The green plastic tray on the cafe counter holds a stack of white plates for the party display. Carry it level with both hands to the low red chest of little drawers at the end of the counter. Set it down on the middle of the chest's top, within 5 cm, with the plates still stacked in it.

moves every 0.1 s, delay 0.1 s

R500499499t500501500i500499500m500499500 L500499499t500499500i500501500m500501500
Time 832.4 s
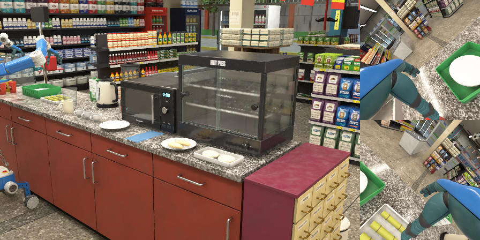C515 R232596999500600500564500577096t515488623i521606624m504606625e235575953 L129594999500600500436500423096t515512623i521394624m504394625e044592999

R498500500500497499500t500512501i500488501m500488500 L501500499501503500500t500489501i500512501m500512500
R496502503500493498500t500512501i500486501 L503502501502507500500t500488501i500514501
R492505507500489497500t500514501i500487500m500488500 L507506503503512500500t500486501i500513500m500512500
R488508511501485496500t500512500i500488500m500488500 L511510505504516500500t500487500i500512500m500512500
R484512514501483496500t500512500i500488500m500488500 L514514507505519500500t500488500i500512500m500512500
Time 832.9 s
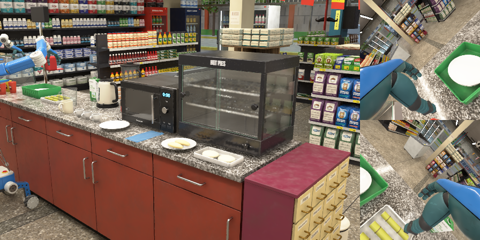C515 R230598999504600500553498585069t515505625i521587625m504590625e235577954 L132597999500600503426502433069t515495625i521413625m504410625e044594999

R483514516501482496500t500512500i500488500m500488500 L516517508505519500500t500488500i500512500m500512500
R482516517500482496500t500511500i500494500m500488500 L516518509505519500500t500489500i500506500m500512500
R482517517500482495500t500508500i500495500m500495500 L516520509505519500500t500492500i500505500m500505500
R483518517501481495500t500502500i500496500m500495500 L515520508505519500500t500498500i500504500m500505500
R483518516501481495500t500498500i500499500m500499500 L515521507505519501500t500502500i500501500m500501500
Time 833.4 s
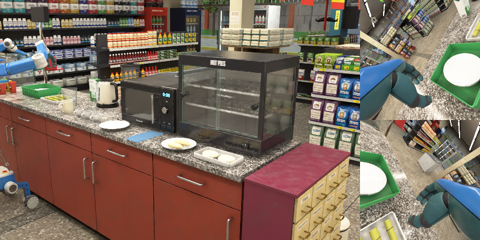C515 R222606999511599503523494597041t515519625i521575625m504576625e236582959 L140607999502599511408506461041t515481625i521425625m504424625e047602999

R484519515501482496500t500508499i500494499m500496499 L513521507505519501500t500492499i500506499m500504499
R484521515501482496500t500501500i500499500m500499500 L513522506505519500500t500499500i500501500m500501500
R485522514501482496500t501509498i500494499m500496499e499511512 L512523506504519500500t500491498i500506499m500504499
R486522513500482495500t500498500i500502500m500500501 L511524505505519500500t500502500i500498500m500500501
R487523512500482495500m500501500 L510524505505519500500m500499500
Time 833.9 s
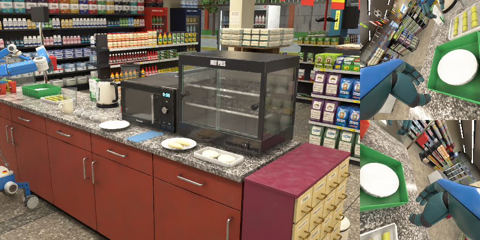C515 R214617999517598508491493599032t516524623i521570625m504572625e236588964 L147619999506598518400507494032t515476623i521430625m504428625e051610999

R488525511501482496500 L509524504505519500500i500497501
R489526509501482496500 L508525503505519500500
R491525508501482496500 L507526503505519500500
R491526507501482495500 L505526502505519501500
R492527506501482495500 L504526502505519501500
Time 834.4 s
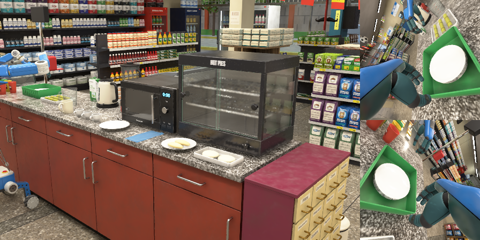C515 R209631999521597515461494592038t515520624i521573625m504574625e235596968 L151632999513596523404506527038t515480624i521427626m504427625e055618999

R494528504500482496500 L503527501505519500500
R495530503500482496500 L503527500505519500500
R497527502501482496500 L502524500505519500500
R498523500501482495500 L501520499505519501500
R500516499501484496500 L500515499504517501500
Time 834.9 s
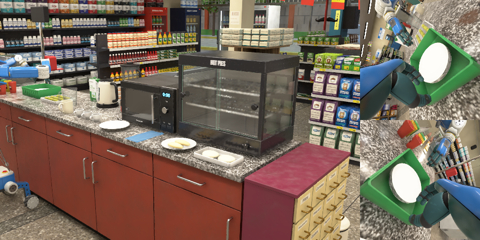C515 R207645999523595523434498575038t515520624i521573625m504574625e235605970 L152645999520595525418502557038t515480624i521427626m504427625e059624999

R499511498500488497500 L500509498503513500500
R499506498500493498500e499502502 L499505498502507500500
L499501498501503500500
hold
hold
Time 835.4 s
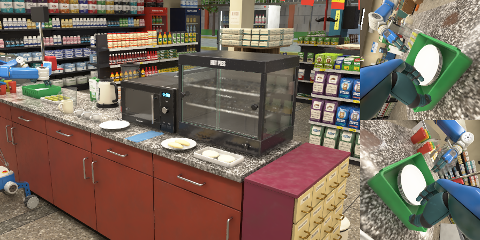C515 R207648999523594526426500567038t515520624i521573625m504574625e234607971 L152648999524594525426500567038t515480624i521427626m504427625e061625999

hold
L500499499
hold
R500497498 L500498498
R500497497
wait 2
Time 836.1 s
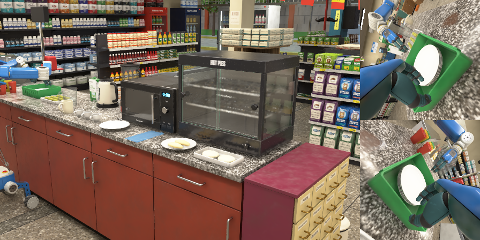C515 R207648999523594526426500567038t515520624i521573625m504574625e235606971 L152648999523594525426500567038t515480624i521427626m504427625e061625999

hold
R500506499t500503500i500499500m500499500 L499505499t500497500i500503499m500501500
R499514499t501513498i500493499m500496499 L499513498500499501500t501488498i500509498m500503499
R499523499t500505500i500496500m500496500 L498522498t500495500i500505500m500504500
R499527499500499500500t500503501i500497501m500496501 L499526498t500497501m500504501
R499530499t499500501i500498501m500496501 L499529499t499500501i500502501m500504501
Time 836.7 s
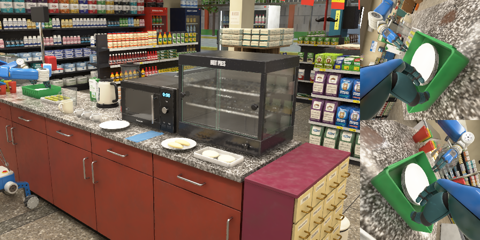C515 R207656999523594525426500567027t515527624i521569625m504570625e234611971 L152656999522594525425500566027t516473624i521433625m504430625e060628999

R499529499t500503500i500496500m500495500 L499528498t499497500i500504500m500505500
R500523499t500505500i500494500m500494500 L499522499t500495500i500505500m500506500
R500516498i500495500m500495500 L499515499i500505500m500505500
R499507499t500504500i500495500m500495500 L500507499t500496500i500505500m500505500
Rt500504500i500495500m500494500 Lt500496500i500505500m500505500
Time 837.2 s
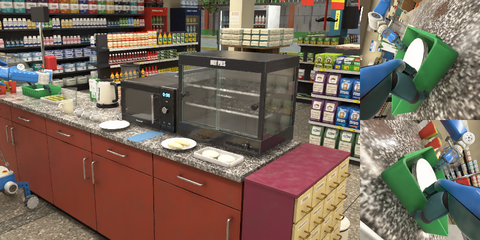C515 R206667999523594525425500566014t515532624i521562625m504562626e233616971 L151666999522594525425500566014t515468624i521439625m504438625e059633999

Rt500504500i500495500m500495500 Lt500496500i500505500m500505500
R500498498t500504500i500495500m500494500 L500498498t500496500i500505500m500505500
Rt500505500i500494500m500494500 Lt500496500i500506500m500506500
Rt500505500i500494500m500494500 Lt500495500i500501500m500506500
Rt500503499i500496499m500498499 Lt500495500m500501499
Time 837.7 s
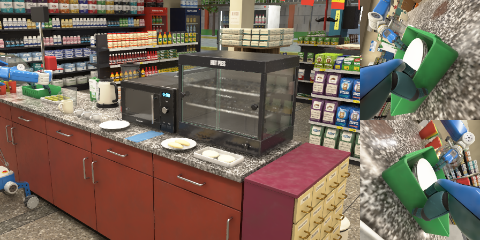C515 R206666999523594526425500566002t515537625i521555626m504554627e233616971 L152666999522594525425500567003t515463625i521445626m504445626e059633999

R500499499t502517493i499489495m500494496 Lt500493498i500508498m500504498
Rt504530485i498481490m501489493 Lt502480491i499518493m500509495
Rt505536480i498477487m501487492 Lt504469483i498526487m501514493
Lt505465480i496527485m501515492
Rt504535481m500486493 Li496526486
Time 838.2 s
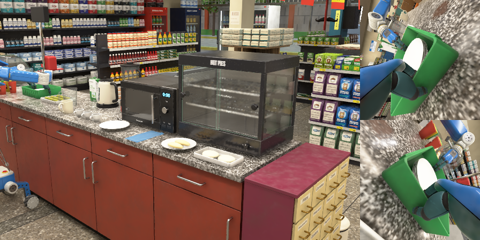C515 R207667999523594526425500566000t516540624i521553625m505553625e233616971 L152667999522594525425500567000t515460624i521447626m504446625e059633999

Ri498477488 Lm501513493
Lt505466481m502513493
R500497499
R500493499 L499493499e500495502
R500487500 L499487499e500492503
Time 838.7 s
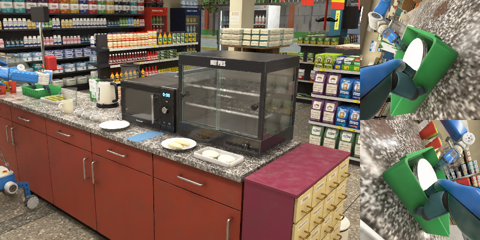C515 R206667999523594525425500566000t515540624i520553625m501553625e233616971 L152666999522594525425500567000t515460624i521447626m504446625e059633999

R500476500 L499476499
R500464498501501500500e503481500 L499464498
R498450494 L498452495
R498444492 L497444492
R499442492501500500500m504485491 L497441491
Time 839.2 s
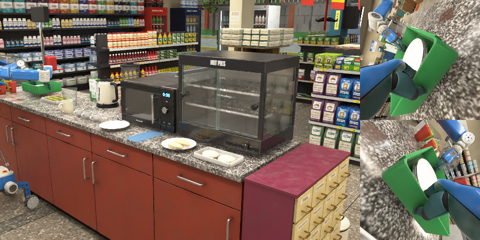C515 R207652999523594525425500566000t515540624i520553625m501553626e235608970 L152652999522594525425500567000t515460624i521447626m504446626e059626999

R501446490 L498443489
R501449485500499500500 L499448483501499500500
R501452478 L499451476
R501458467e506481478 L499457466e496485502
R501464459501499500500e507483470 L499464457500499500500e494488501
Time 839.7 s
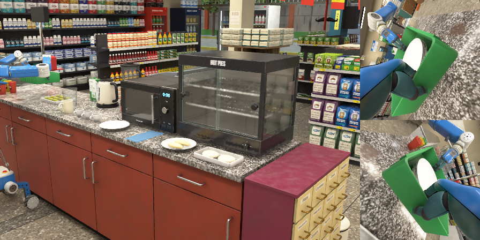C515 R207630999522594525425500566000t516540624i521553625m505554626e236598965 L152630999522594526425500566000t515460624i521447626m504446626e059617999

R502473453e507487464 L500473452e493492500
R502480451e506491461 L501479450501499500500e492497499
R503486450e504493457 L501485448501499499500e494498499
R503489451500499500500e502493456 L500489448e494500499
R501492454e499493459 L499492452500499500500e498498500
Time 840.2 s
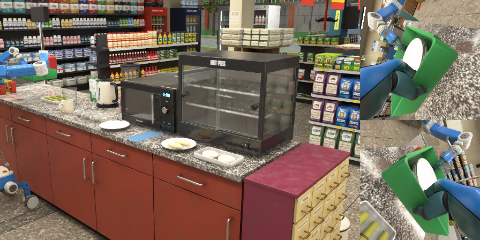C515 R209622999522594526424500564000t516540624i521553625m505554626e239593944 L152622999522594527424499565000t515460624i521447626m504446626e055615999

R500493459 L499493458e501498501
R500495468 L499494467e502499501
R500496478 L499496477e502500501
R500495488 L499496488e502500500
Le501501500
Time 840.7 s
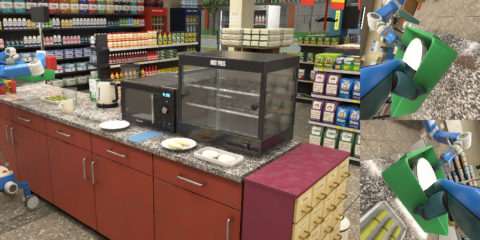C515 R210622999521594526423499564000t516540624i521553625m505554626e237591930 L153622999521594527423499564000t516460624i521447626m504446626e054615999

hold
L498496498500499500500
R498495497500500499500
hold
hold
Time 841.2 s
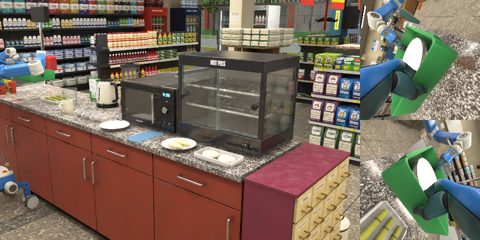C515 R210622999522594526423500564000t516540624i521553625m505554626e237590930 L153622999521594526423499563000t515460624i521447626m504446626e055615999

B499499500
L497495498 B498495500
B495489500
B492483500
B488477500
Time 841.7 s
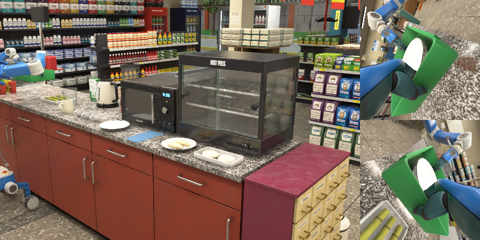C515 R211622999522594526423501564000t516540624i521553625m505554626e239590926 L154622999521594526423500563000t515460624i521447626m504446626e056615999

B486471499
B483465499
R500495494 B481461499
B478456499
B477452499
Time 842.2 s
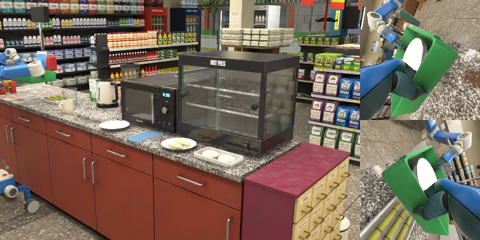C515 R220622999522594526423500564000t516540624i521553625m505554626e247590907 L163622999521594526423500564000t515460624i521447626m504446626e066614999

B474447499
B472443499
B470439499
B470437499
B468434499
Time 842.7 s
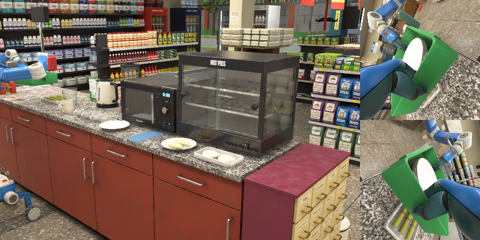C515 R234622982522594526423500564000t516540624i521553625m505554626e261590876 L177622999521594526423500564000t515460624i521447626m504446626e079615999

B467432498
B466432498
B466431499
B466431499
B466431498
